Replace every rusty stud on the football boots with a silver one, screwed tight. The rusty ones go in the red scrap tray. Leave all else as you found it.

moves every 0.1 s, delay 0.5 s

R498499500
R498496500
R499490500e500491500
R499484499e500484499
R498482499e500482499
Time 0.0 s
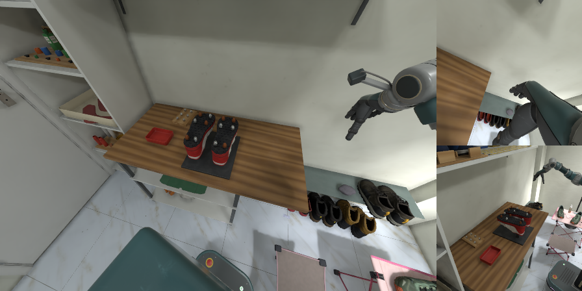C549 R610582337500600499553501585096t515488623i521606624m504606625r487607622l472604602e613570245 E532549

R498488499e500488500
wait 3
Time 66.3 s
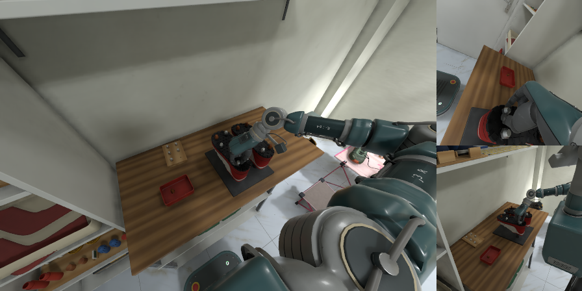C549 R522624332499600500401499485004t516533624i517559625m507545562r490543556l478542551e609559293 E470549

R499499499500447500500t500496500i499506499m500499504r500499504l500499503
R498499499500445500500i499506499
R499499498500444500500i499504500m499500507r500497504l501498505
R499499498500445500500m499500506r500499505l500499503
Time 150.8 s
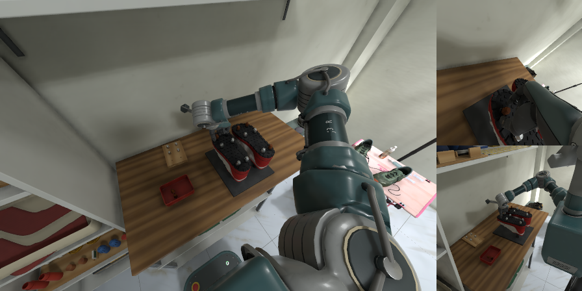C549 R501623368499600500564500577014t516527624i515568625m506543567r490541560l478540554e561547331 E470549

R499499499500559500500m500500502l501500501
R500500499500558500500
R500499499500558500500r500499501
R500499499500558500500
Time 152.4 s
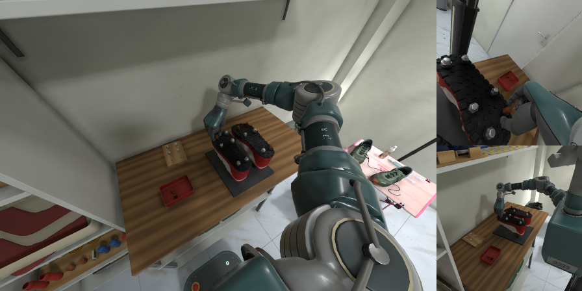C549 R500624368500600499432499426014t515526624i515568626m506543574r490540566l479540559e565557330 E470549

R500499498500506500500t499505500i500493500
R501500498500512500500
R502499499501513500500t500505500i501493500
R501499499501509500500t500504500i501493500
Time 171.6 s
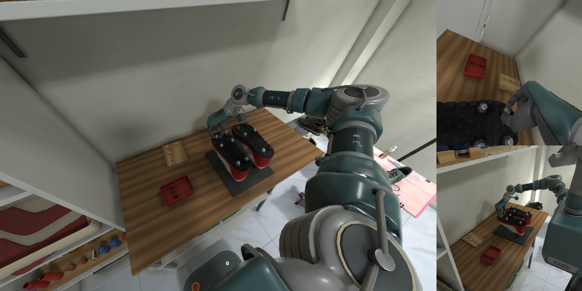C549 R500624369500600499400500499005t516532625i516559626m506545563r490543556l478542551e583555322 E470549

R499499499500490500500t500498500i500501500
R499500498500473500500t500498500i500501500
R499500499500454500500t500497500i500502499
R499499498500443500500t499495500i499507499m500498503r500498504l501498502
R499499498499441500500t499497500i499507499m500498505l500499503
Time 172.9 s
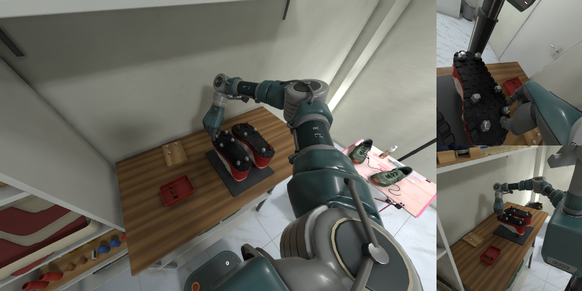C549 R500623369499600500463500407015t515526625i515569625m506543569r490541563l478540556e556557333 E470549

R501499498501440499500
R501500498501441499500m500501502
R502500499500442499500
R501500499500441499500
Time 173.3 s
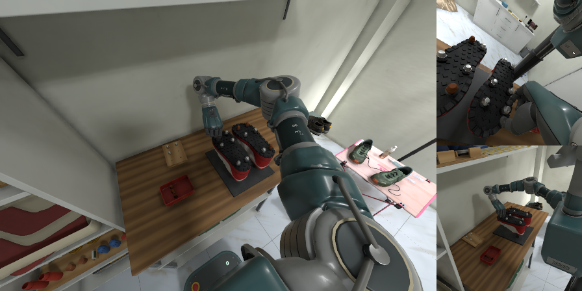C549 R500624368499600500542500409014t515526625i515568625m506543571r490541565l478540558e542555335 E470549

R501499498500441500500
R500499498500441500500
R501500498500442500500
R500500499500445500500
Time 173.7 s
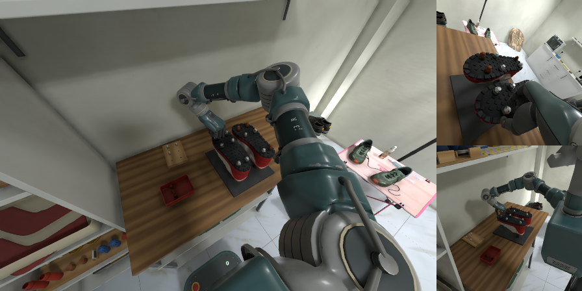C549 R501624368500600500596500470014t515526625i515568625m507543573r490541566l479540559e541548335 E470549

R500500498500464500500e533503491
hold
hold
hold
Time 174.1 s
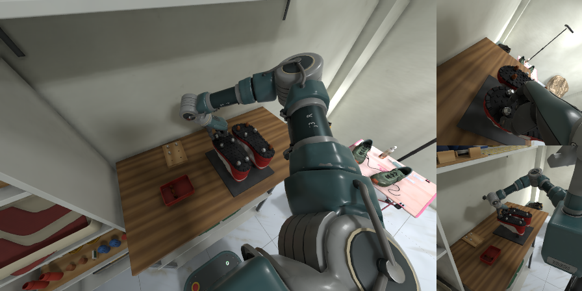C549 R501624368500600500586500550014t515526625i515567625m507543574r490541566l479540559e551543333 E470549

R500499499
hold
hold
R501499499
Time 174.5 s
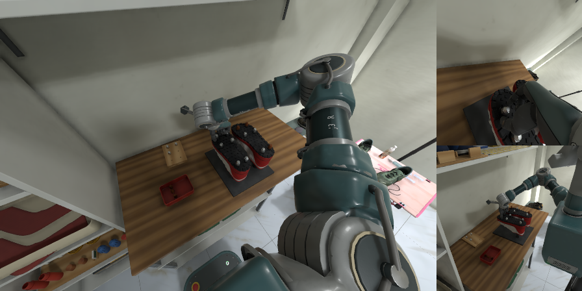C549 R501624368500600500549500587014t515526625i515567625m507543574r490541566l479540559e562542330 E470549

hold
hold
R500499499
hold
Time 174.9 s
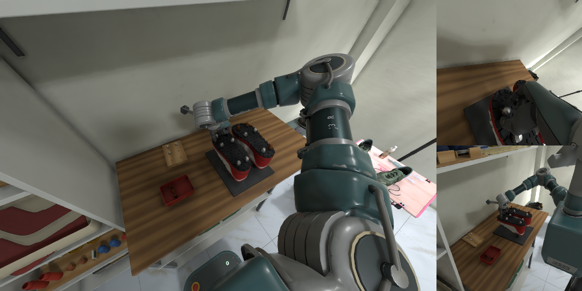C549 R501624368500600500550500587014t515526625i515567625m507543574r490541566l479540559e563542330 E470549

hold
R498499499500498500500t500506500i501495500
R497499498500497500500
Rt500506500i500495500
Rt500506500i500495500
R499500499t500501500i500495500
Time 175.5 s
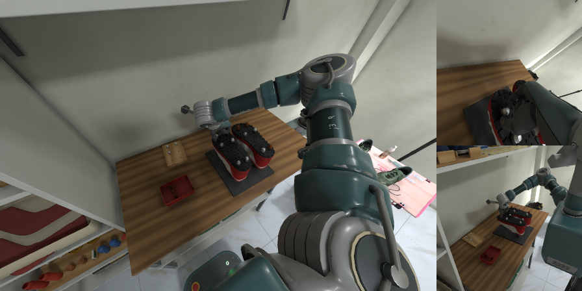C549 R501623368500600500550500587014t515526625i515567625m507543574r490541566l479540559e563542330 E470549

R499500499500502500500
R499500499500505500500t501508497i501494498m500500499
R499500498501509500500t502516495i502489496m500500497r500500497l500500498
R499499498501517500500t502520494i503485494
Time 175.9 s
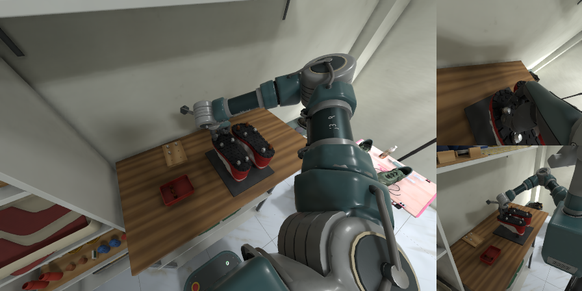C549 R501623368500600500548500588006t515532625i515562626m507543574r490541566l479540559e563542330 E470549

R499499498500527500500m500500497r500500497l501500497
R499499499500541500500t503518494i502484494m500500497r500500497
R499499499500552500500m500500497l501501498
R499499499500558500500m500500497r500500497l500500498
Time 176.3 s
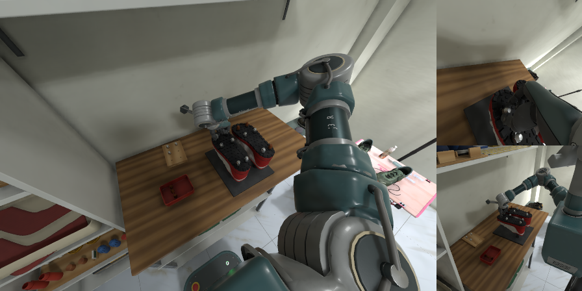C549 R500623368500600500552500586004t515532625i516560626m507543574r490541566l479540559e562542330 E470549

R498499498500559500500e468513506
R498499498500559499500m500500497r500501497l500500498e471506503
R498499499500559500500
R499499499500560500500t504517494m500500497r500501498l500501498e484510502
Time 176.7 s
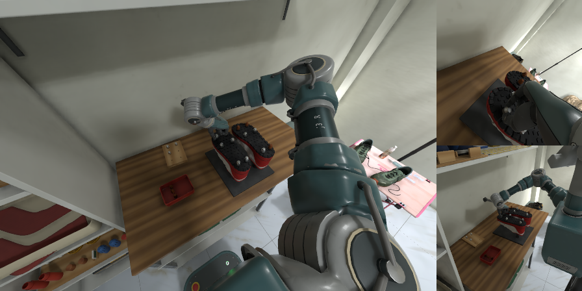C549 R500624368499600500583500555003t514534624i516560625m507544569r490540561l479540556e555544333 E470549

R499499499500559500500
R499499499500559500500
R499499499501559501500t503516495m500501499r500501499l500501499
R500499499501559500500
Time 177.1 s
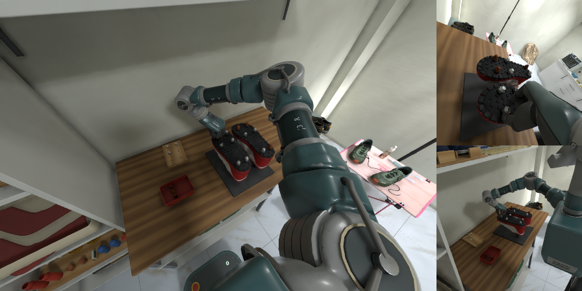C549 R500624368500600500597500477003t514535624i515560625m507544566r490541558l479540553e542548335 E470549

R500499499500559500500
R500499499500559500500
R500499498501559500500
R500499498501559500500
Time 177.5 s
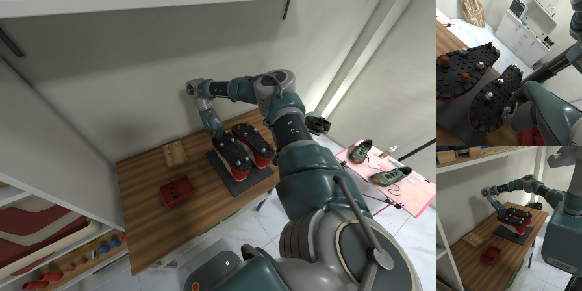C549 R500624368501600500548499412003t516535624i515561626m507544564r490542557l478541552e539553335 E470549

R500500498500559500500
R500500498500559501500
R500500498501556500500
R500499498501537501500t501517494r499501499
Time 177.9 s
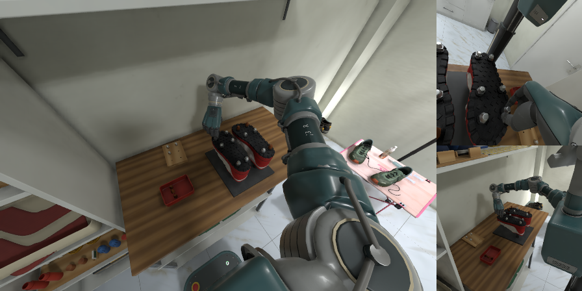C549 R500624368501600500468500405003t516534625i515560625m507545563r490542556l478542551e551556334 E470549

hold
R499500498500502500500
hold
hold
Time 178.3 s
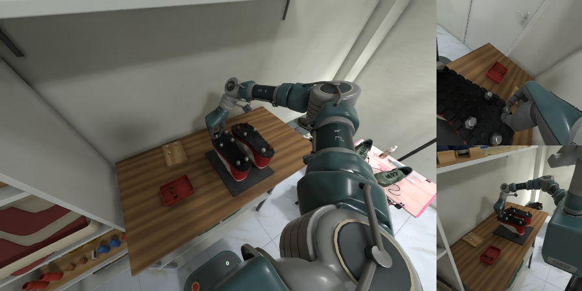C549 R500624369500600499409500459004t516534625i516560625m507545563r490542556l478542551e572555327 E470549

R499499498501498500500t501509497i501492497
R499500498501497500500t500501500i500501500
R499500498500495500500t500499500
R499499498500490500500t500499500i500502500
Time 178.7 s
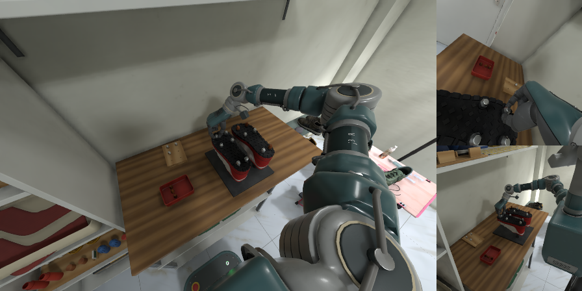C549 R500624369500600499402499481004t515533625i516559625m507545563r489543556l478542551e580554323 E470549

R500500499500473499500t500499500i500502500
R500499499500454499500t500498500i499503500e460504520
R498500499500443500500t500495499i499506500m500500502r500498504l500499503
R498499498500441500500m500499507r500499504
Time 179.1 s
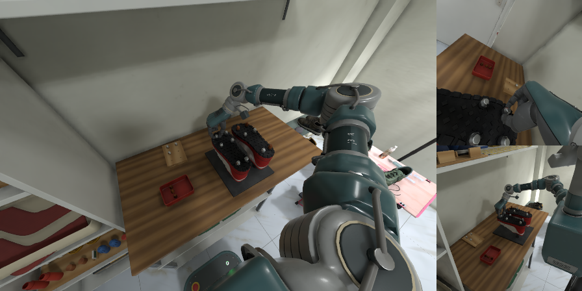C549 R500624369499600500402499478006t515532625i516560625m507545563r489543556l478542551e580555323 E470549

R500499497500440500500i500503500m499500505r500498507l501498506e445503517
R500498497500440499500t500499500m499500502l501499503
R500498498500440499500m500500502r500501503l500500503
R500499498500441499500r500500502l500500502
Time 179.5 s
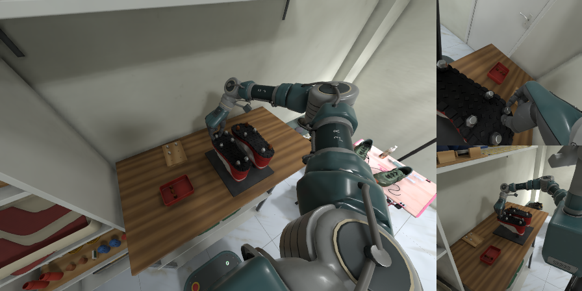C549 R500624369500600500421500438010t515530625i515563625m507545563r489543556l478542551e572556328 E470549

R501499498500441499500m500500502r500500502e469491503
R501499498500441499500m500500502l501500501
R500498499500440499500m500500502r500500501l501500501e485479499
R501499499500440499500m500500502
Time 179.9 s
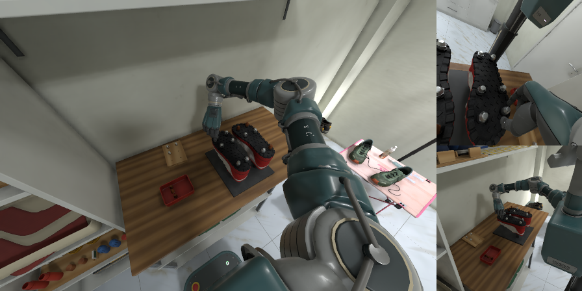C549 R500624368499600501492500400016t515526624i515568625m506544568r490540563l478540556e552556334 E470549

R501498499501441499500m500500502
R502499498501442499500m500500502e512482497
R501499498500441499500
R500499499500441499500e525491496
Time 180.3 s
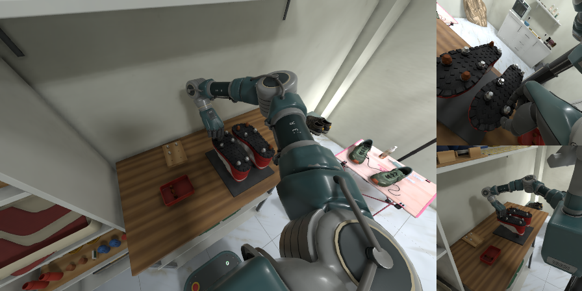C549 R500624368499600500567501426015t515526624i515568625m507544571r490541565l478540558e541553335 E470549

R500500499500442500500
R501500499500442500500
R501500498500441500500e549501488
R500500498500445500500e553512486
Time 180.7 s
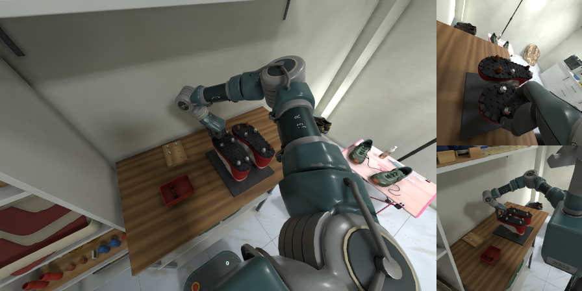C549 R501624368500600500600500500015t515526624i515568625m507543573r490541566l479540559e542545335 E470549

R500499499500464500500
hold
hold
hold
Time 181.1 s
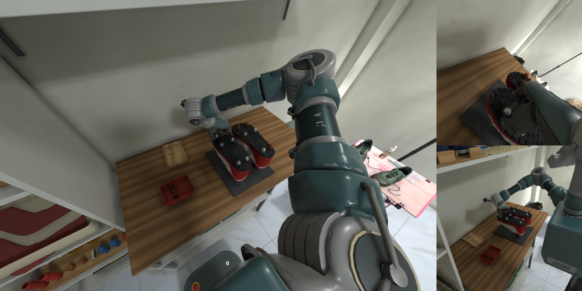C549 R501624368500600500575500566015t515526624i515568625m507544574r490541566l479540559e554541332 E470549

hold
hold
R500499498500498501500t500503500i500497500
R500500498500496500500t500505500i500495500
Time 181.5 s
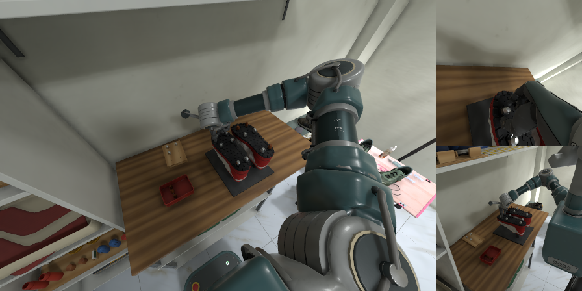C549 R500624368500600500532500595015t515526624i515568625m507544574r490541566l479540559e567544329 E470549

Ri500495500
R500500499500498500500t500504500i500495500
R500499499500500500500t500504500i500495500
R500499499500502500500t500504500i501495500
